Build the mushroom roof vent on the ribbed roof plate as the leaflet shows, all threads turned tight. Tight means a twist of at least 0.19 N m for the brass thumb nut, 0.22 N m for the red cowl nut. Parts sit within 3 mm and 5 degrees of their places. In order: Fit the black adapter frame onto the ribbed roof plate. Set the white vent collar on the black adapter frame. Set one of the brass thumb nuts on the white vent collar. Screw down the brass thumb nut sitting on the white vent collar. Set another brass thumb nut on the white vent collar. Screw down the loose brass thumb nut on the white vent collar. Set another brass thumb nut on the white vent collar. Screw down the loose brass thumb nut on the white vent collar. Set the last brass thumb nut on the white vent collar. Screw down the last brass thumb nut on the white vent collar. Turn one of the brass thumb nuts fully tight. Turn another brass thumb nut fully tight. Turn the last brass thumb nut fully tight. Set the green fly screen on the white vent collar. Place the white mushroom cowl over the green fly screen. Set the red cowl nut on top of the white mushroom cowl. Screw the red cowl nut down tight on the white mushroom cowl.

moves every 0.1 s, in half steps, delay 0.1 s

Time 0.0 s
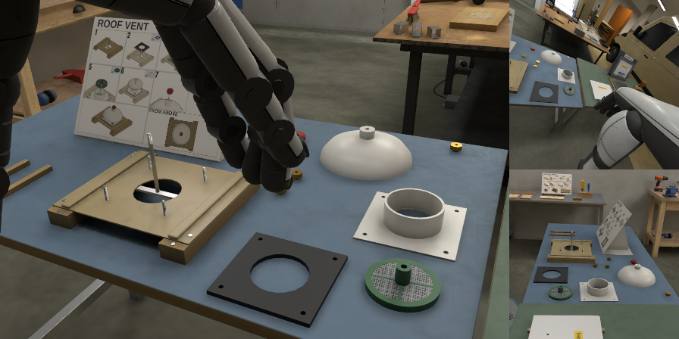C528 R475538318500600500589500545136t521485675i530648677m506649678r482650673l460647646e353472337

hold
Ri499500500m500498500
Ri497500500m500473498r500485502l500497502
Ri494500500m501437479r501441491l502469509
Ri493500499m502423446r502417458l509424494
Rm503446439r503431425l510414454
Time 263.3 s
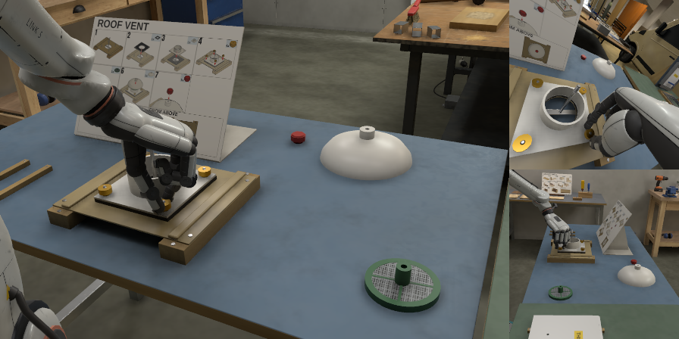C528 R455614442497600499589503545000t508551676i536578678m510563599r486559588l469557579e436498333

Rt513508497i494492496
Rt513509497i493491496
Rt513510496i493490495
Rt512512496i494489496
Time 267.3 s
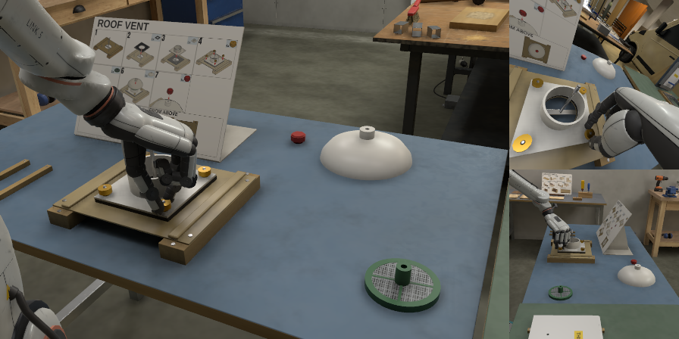C528 R455615442497600499589503545000t509550676i534579678m510563599r486559588l469557579e436498334

Rt514510497i494491496
Rt513511496i494490496
Rt513512496i495489496
Ri496488496
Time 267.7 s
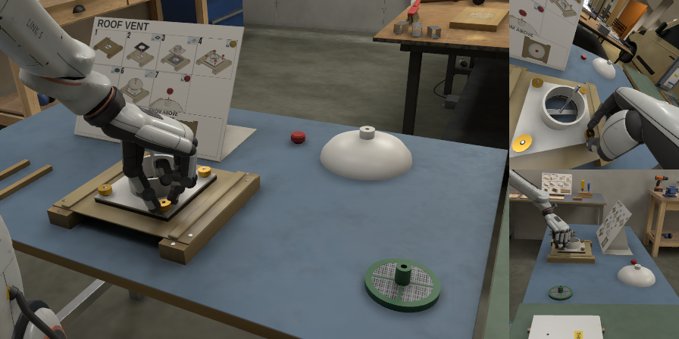C528 R455615442497600499589503545006t516546676i527583678m510563599r486559588l469557579e436498334

Rt505500500i497501500
Rt503497500i499504500
Rt502496500i500505500
Rt498497499i503504499
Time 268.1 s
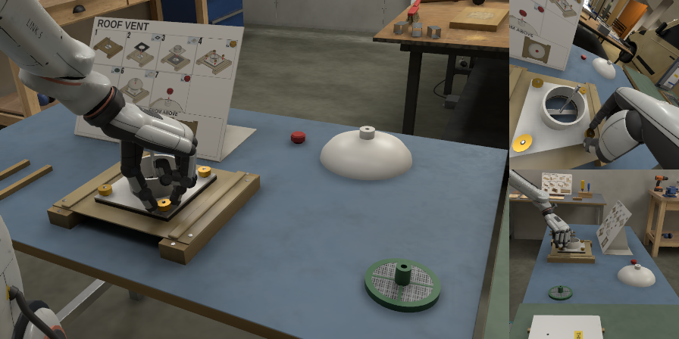C528 R455615442497600499589503545011t522543677i522587678m510563599r486559588l469557579e436498334

Rt490500500i509501500
Rt485505500i514496500
Rt485508500i514492500
Rt492509499i508492499
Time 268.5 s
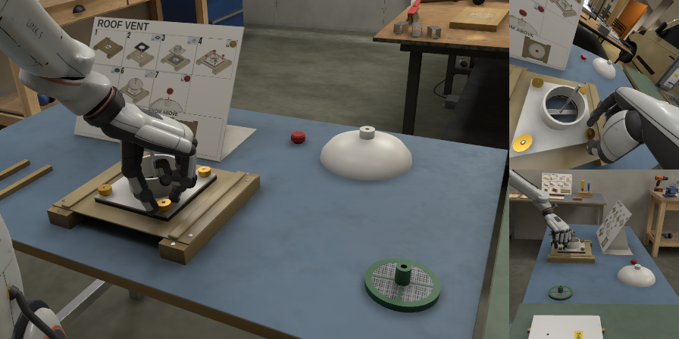C528 R455615442497600499589503545010t510544677i535587678m510563599r486559588l469557579e436498334

Rt501510499i500490498
Rt508512499i494488497
Rt510513498i493487496
Rt511508499i495491497
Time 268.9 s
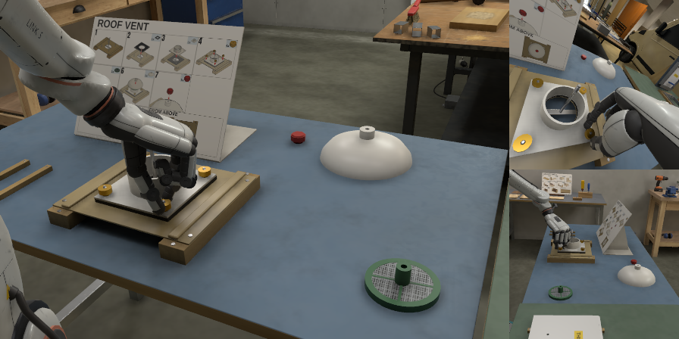C528 R455615442497600499589503545000t506552676i537578677m510563599r486559588l469557579e436498334

Rt512508499i496492497
Rt513507498i495492497
Rt513508497i493492496
Rt514509497i493492496
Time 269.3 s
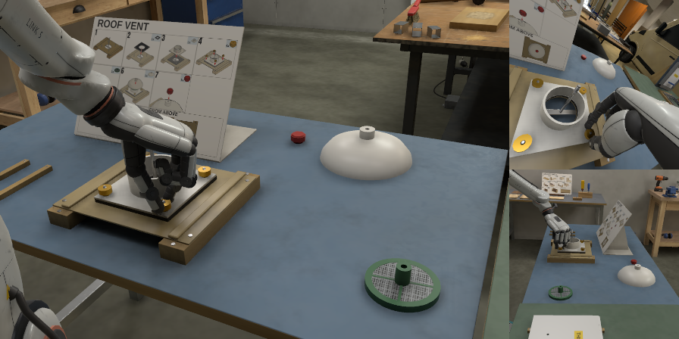C528 R455615442497600499589503545000t509550676i534580678m510563599r486559588l469557579e436498334

Rt514510497i493491496
Rt514512497i494489496
Rt514513496
Ri498488496
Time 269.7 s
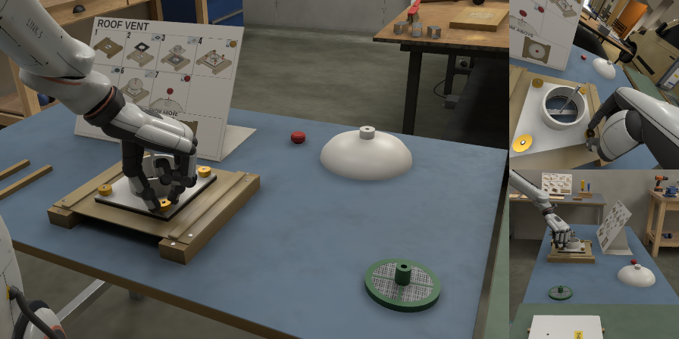C528 R455614442497600499589503546006t516546676i525584678m510563599r486559588l469557579e436498334

Rt505498500i498503500
Rt503495500i499506500
Rt501495500i501505500
Rt494498500i507502500
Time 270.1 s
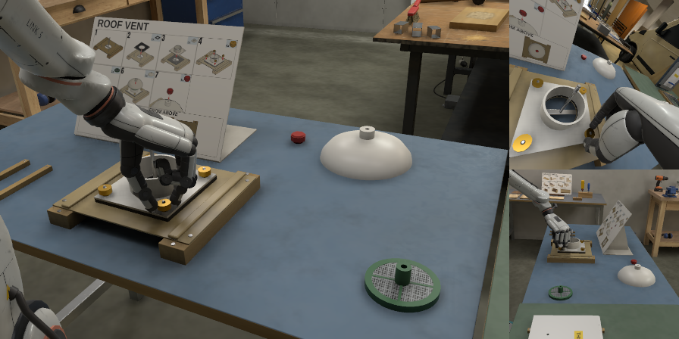C528 R455615442497600498589503545012t522543676i522588678m510563599r486559588l469557579e436498334

Rt487503500i513498500
Rt484507500i515494500
Rt489509500i511492500
Rt498509499i503491499
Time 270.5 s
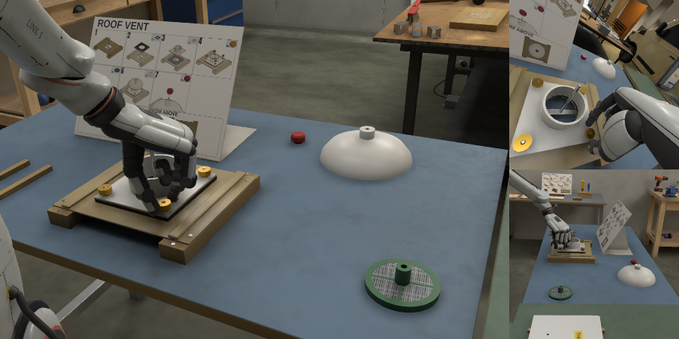C528 R455615442497600498589503545007t506545676i538585678m510563599r486559588l469557579e436498334

Rt506512498i495488497
Rt510513498i493487496
Rt511508499i495491497
Rt511507499i495492497
Rt512507499
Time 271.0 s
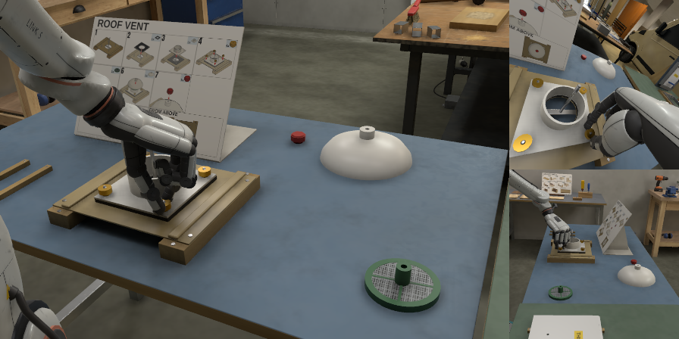C528 R455615442497600498589503545000t507552676i537578678m510563599r486559588l469557579e436498334

Rt513507498i494492496
Rt514508497i494492496
Rt515509497i493492496
Rt516510497i494491496
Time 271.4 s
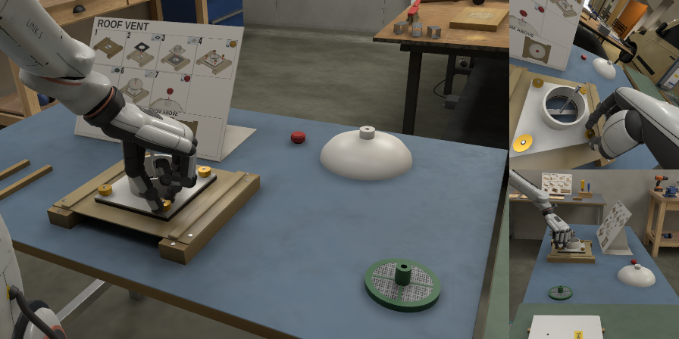C528 R455615442497600499589503546001t510549675i531581678m510563599r486559588l469557579e436498334

Ri495490496
Rt514512497i496489496
Rt510511497i498489496
Rt509503499i499496498
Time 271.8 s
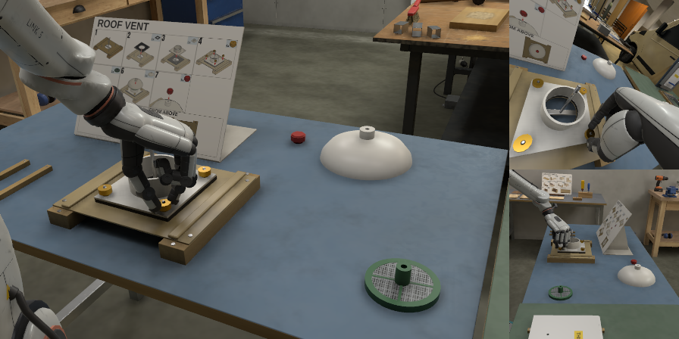C528 R455615442497600499589503546005t514547676i524584678m510563599r486559588l469557579e436498334

Rt508495500i499504500
Rt507494500i499506500
Rt504496500
hold
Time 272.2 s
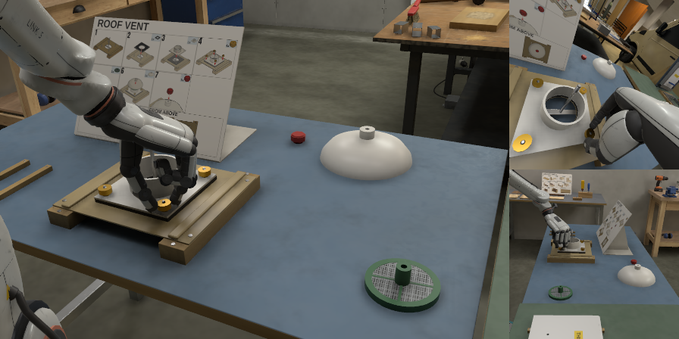C528 R455615442497600498589503546012t521542676i522588678m510563599r486559588l469557579e436498334

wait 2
Rm500500501
Rt499501501i499501500m499498506r500498504l500500502
Rr500498505
Rt499497501i499505500m499499505l500500502
R501490498t500491500i500510500r500500502l500500502
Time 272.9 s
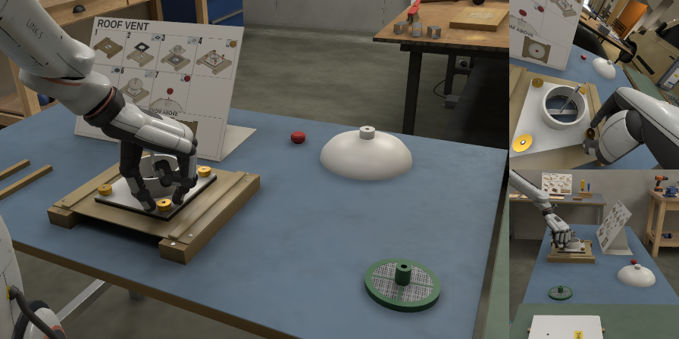C528 R455615442497600498589503545014t521541677i522591678m509561604r486557591l469557581e436498334

R501482498t500487500i500513500m500501501
R501484498l501499502
hold
hold
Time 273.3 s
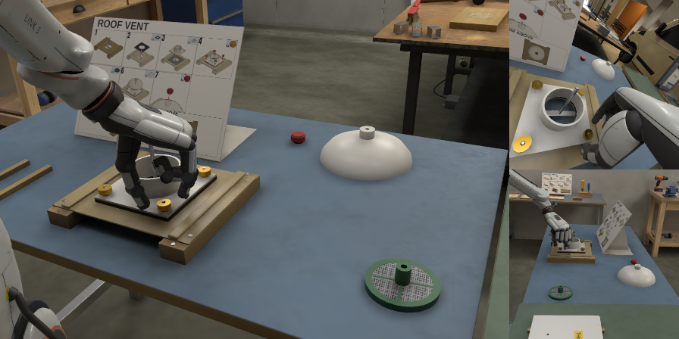C528 R455612442497600499589503545032t521529677i522604678m509562606r486557593l469557583e437498332

Rl500499501
Ri500501500
Rt500495501i500507502m500500506
Rt500483503i501518503m498506531
Rt501472502i504531501m498539561
Rt500465497i510533497m499571561
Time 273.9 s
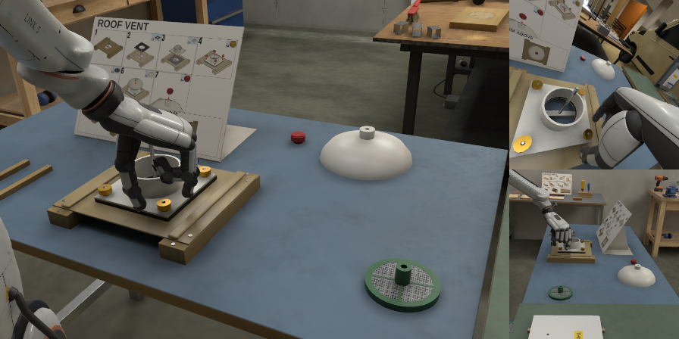C528 R455612442497600499589503545046t521521678i522614680m508561617r486557593l469555585e437498332

Rt500474496i506520497m502570537
Ri507511498m502548510
Ri504504499m501523500
hold
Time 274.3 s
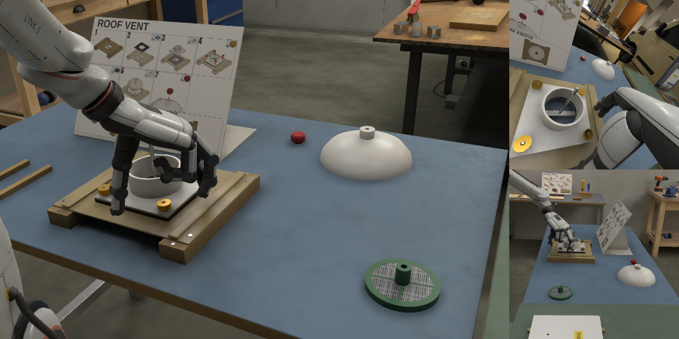C528 R455612442497600499589503545136t521486675i531647678m509639679r486557593l469555585e437498332

hold
R512480518t500508502i500497501m500497500
R524462538t500514502i500491501m500490500
R531454552499498502500t500516501i500488500m500487500
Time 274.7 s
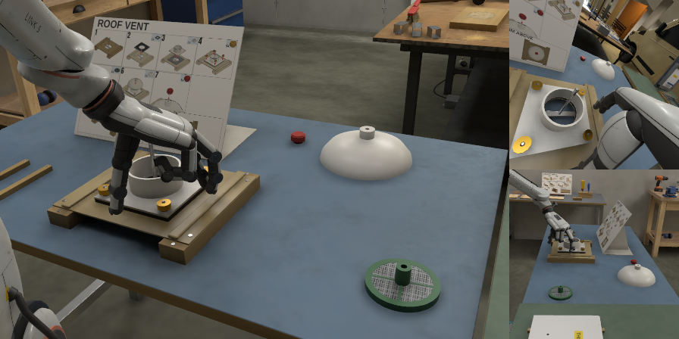C528 R456611443497600499589503545136t521486675i534648677m509648678r486557593l469555585e437498333

R532460555500492500500t500511500i500490499m500488500
R524474540500480500500t500510499i500491499m500488500
R513486520502470499500t500512500i500488500m500488500
R508494509502466499500t500513500i500486500m500488500
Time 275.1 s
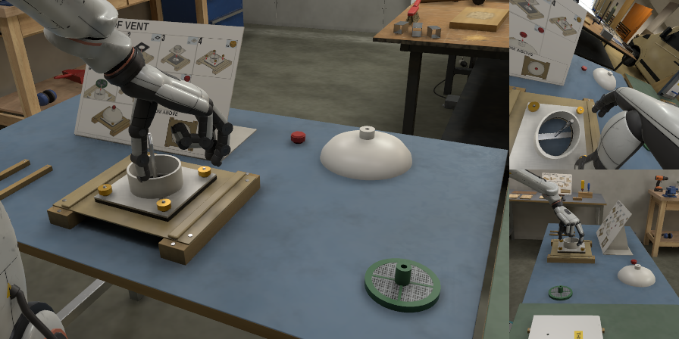C528 R461603454497600497586504552107t521504677i534633678m508632678r486557593l469555585e437499338

R505496505502466499500t500512500i500486500m500488500
R506498508502464501500t500510500i500487500m500488500
R506498508504464501500t500509500i500488500m501488500
R506500508504466501500t500509500i500488500m501488500
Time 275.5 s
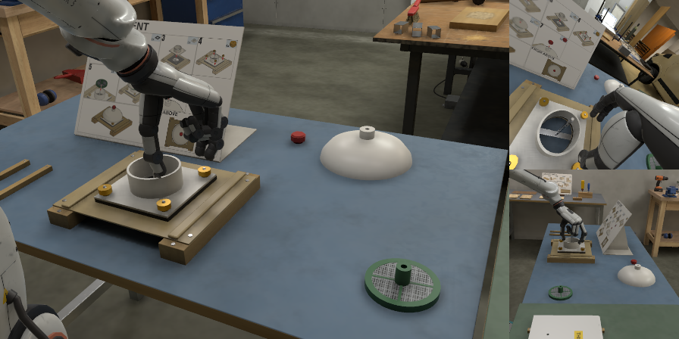C528 R463602456498600497569504572075t521519677i534615678m508616678r486557593l469555585e438499335

R506500508502466501500t500509500i500488500m500488500
R508498509502466501500t500509500i500489500m500488500
R508498509502466501500t500509500i500495500m500490500
R506498508502466501500t500509500i500496500m500495500
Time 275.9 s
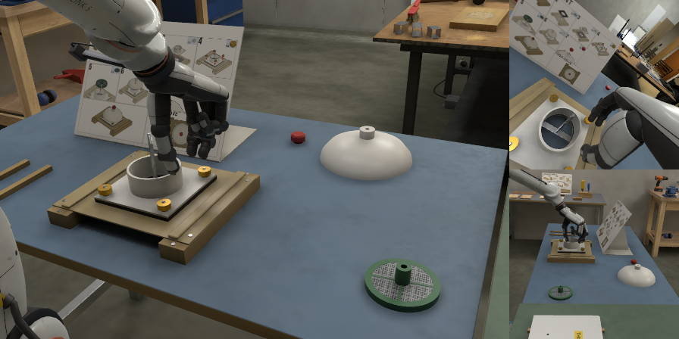C528 R464603459499600497548503588049t521530677i534599678m509601678r486557593l469555585e439499335

R506500508502464501500t500503500i500497500m500497500
R508500509503464503500t500499500i500501500m499500500
R508498509503466503500t500503499i500499500m500497499l501501499
R507498510502466501500t500502500i500498500m500499500l501500500
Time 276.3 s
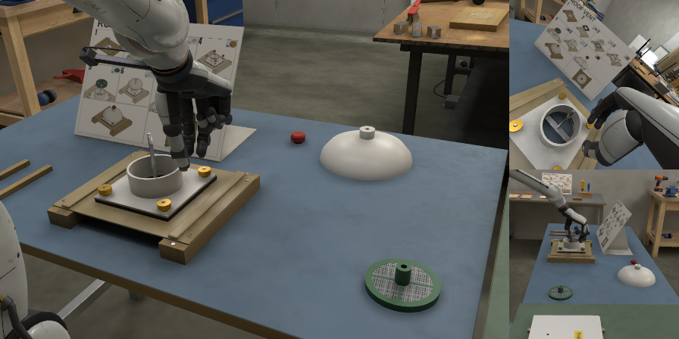C528 R465603461500600498523502597038t521536677i534596678m509595678r486557593l469555585e440499336

R506498510502466501500t500503500i500499500
R506500508501466502500t501507499i500497500m500497500r499501497l500500498
R506498508501466502500t500501500i500499500m500501500r499500500l500500501
R506500508501464502500t500499500m500501500r500500501l500500501
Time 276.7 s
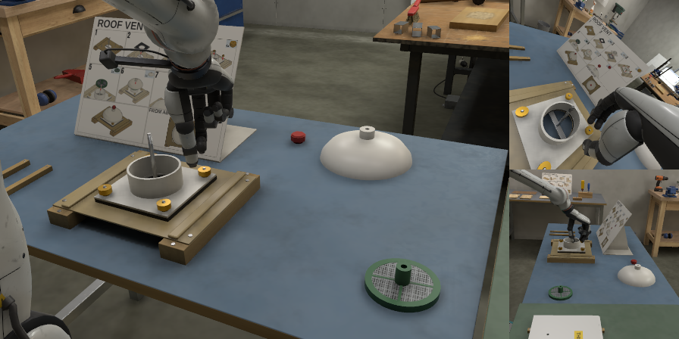C528 R467602463500600498497502600032t522540676i534595678m509593678r486557593l470555584e443500341

R506498510501464502500i500501500
R507498510502466501500
R508498509502466501500
R508500509501466502500
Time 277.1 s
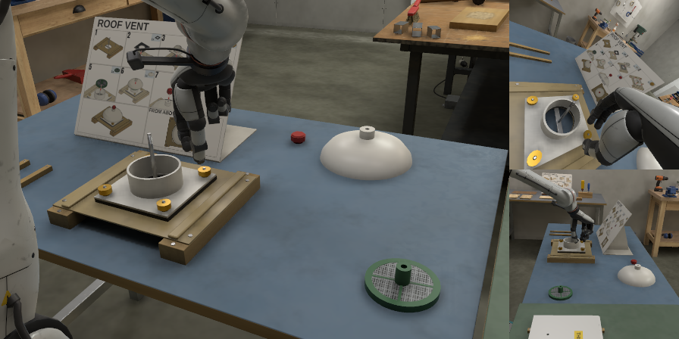C528 R468602466500600499471501596033t522539676i534594678m509594678r486557594l470555585e446501347

R506500508501464502500
R506500508499466502500
R508498509499466502500
R507500510499466502500
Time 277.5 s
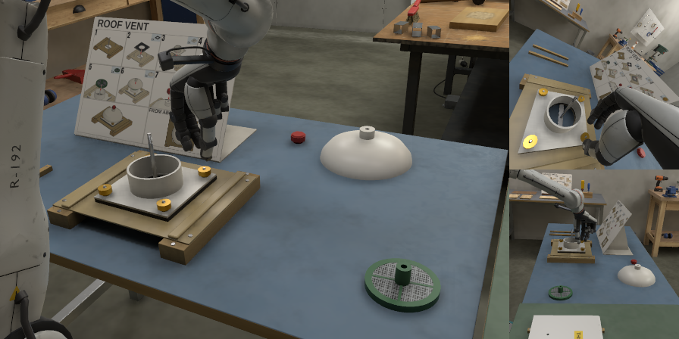C528 R469602468500600500447500585034t521539676i534594678m509594678r486557594l470555585e451504355

R506502508502468501500
R503510503500480500500
R501518498
R499522498
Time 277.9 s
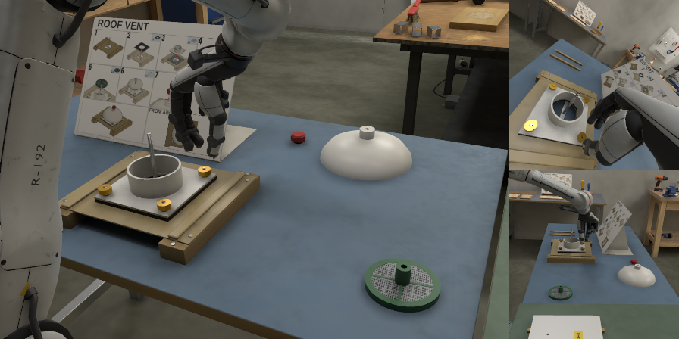C528 R470604471500600500430500571034t521539676i534594678m509594678r486557594l470555585e455508362

R501524498
R501524498
R501520498
R501510498
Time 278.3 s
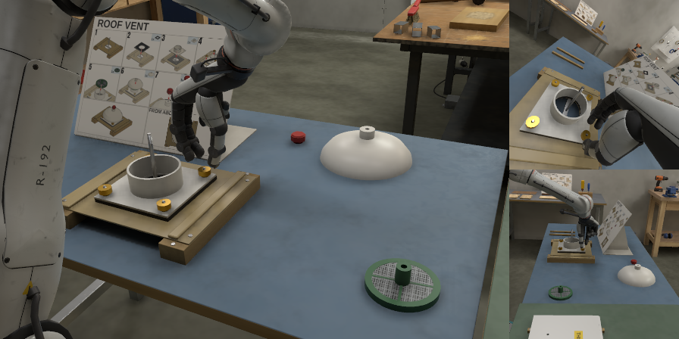C528 R470609470499600499430500571034t521539676i534594678m509594678r486557594l470555585e456509364

hold
hold
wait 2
R499508498
R499518496
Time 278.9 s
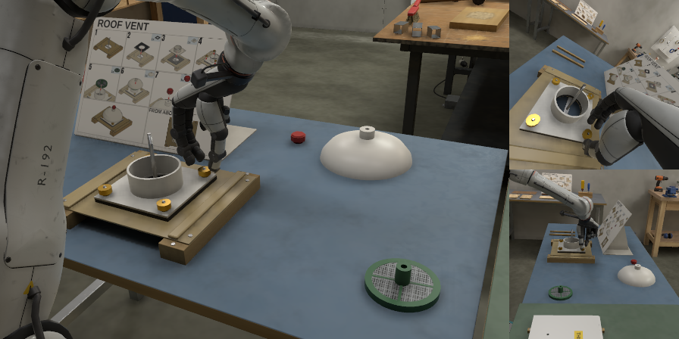C528 R470611471499600500430500571034t521539676i534594678m509594678r486557594l470555585e456510364

R499520496501500498500
R501514498
R501506498
R501502498
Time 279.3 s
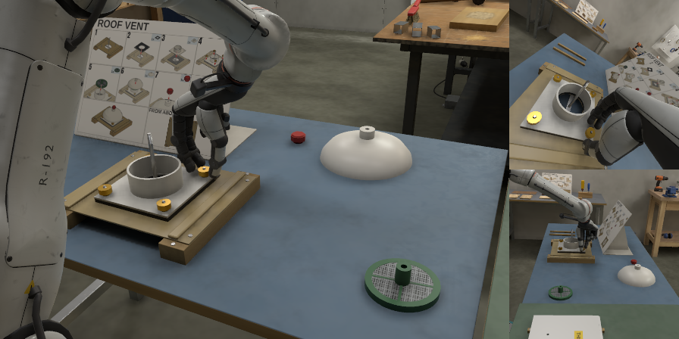C528 R470614470500600500430500571034t521539676i534594678m509594678r486557594l470555585e456510365

hold
Rt500502500i500498500m500498500
Rt500504500i500496500m500496500
Ri500496500m500496500
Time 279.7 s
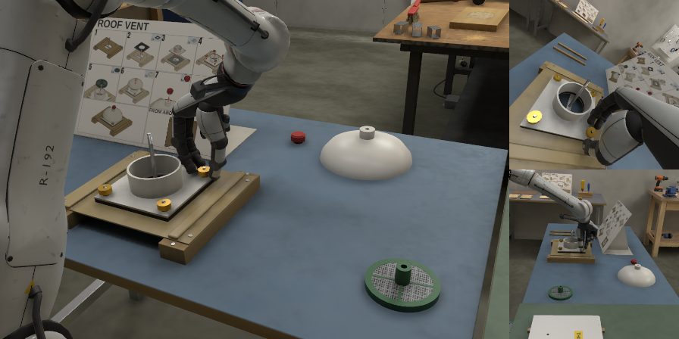C528 R470615470500600500430500571032t522540676i534593678m509593678r486557594l470555585e457510365

Rt500504500i500496500m500495500
Rt500503500i500496500m500496500
Rt500503500i500496500m500495500
Rt500503500i500495500m500495500
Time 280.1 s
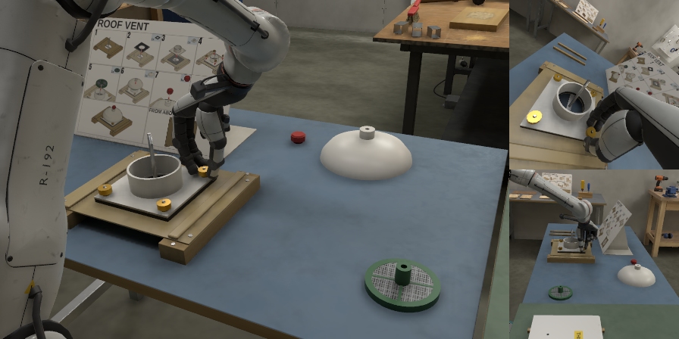C528 R470615470500600500430500571021t522545676i534588678m509587678r486557594l470555585e457510365

Rt499503500i500495500m500495500
Rt499503500i500495500m500501500
Rt500505498i499498499m500497498r500500499l500500499
Rt502519494i498492497m499491496r500501496l500501497
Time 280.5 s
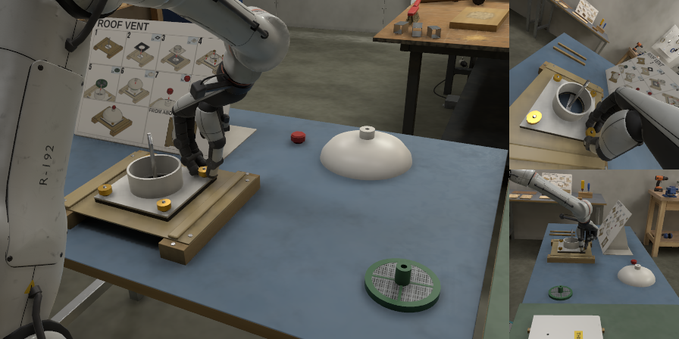C528 R470615470500600500430500571017t521547677i534584678m509585678r486557594l470555585e457510365

Rt503524492i498489496m499487495r500500496l501501496
R501498498502502501500i498489496r500500496l501501496
R501498498500516500500t502523492i498488496m500488495r500500496l501501496
R501496498500530500500r500500496
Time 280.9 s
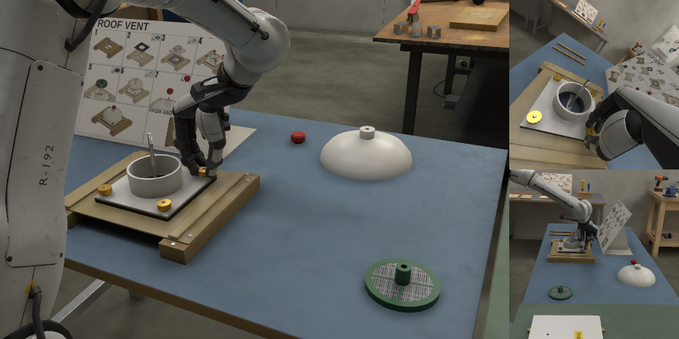C528 R470615470500600500431500573013t522549676i534583678m508583677r486557589l470556580e457510365

R501498498500536500500t502524492r500501496l501501497
R499498498500538500500t503528490i497486495m499486494r500501496l500501497
R499498498501540498500t503531488i497485494m499485493r499501496l500501497
R499498498502538499500t503533487i496484494m499484493r499501496l500501497
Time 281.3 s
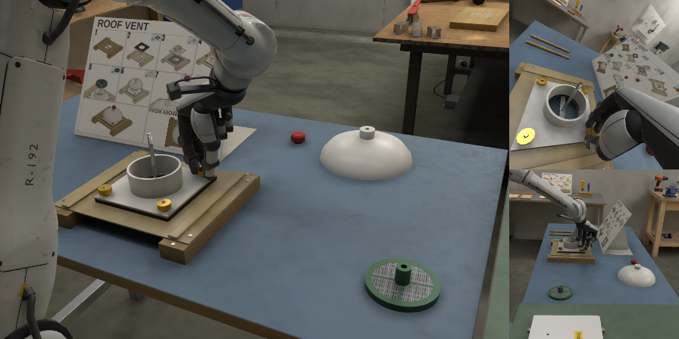C528 R470615470499600499454500589012t522549676i534583678m509582677r486558584l470558576e453507360

R501498498502538499500l500501497
R501498498501538498500t504533487r500502498
R501496498501538498500
R501498498501538498500
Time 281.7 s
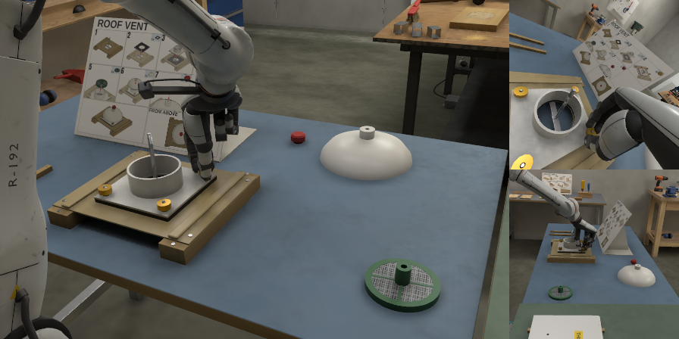C528 R470615470499600500485500599012t522549676i533583678m508582677r486560580l469559573e448503353

R501498498501538498500r499502499
R501498498501536498500
R501498498501534498500
R501498498498532499500
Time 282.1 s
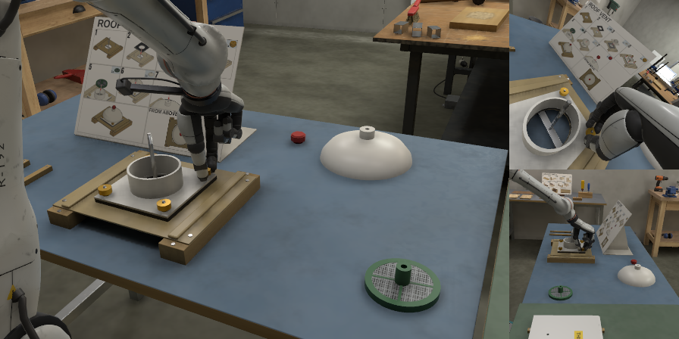C528 R470615470500600500509500600012t522549676i533583678m508582677r485561580l469559572e446502350

R501498498500524500500
hold
Rt502530488i498485494m500486493
Rt501524491i498487495m500489495r500501499l500500499
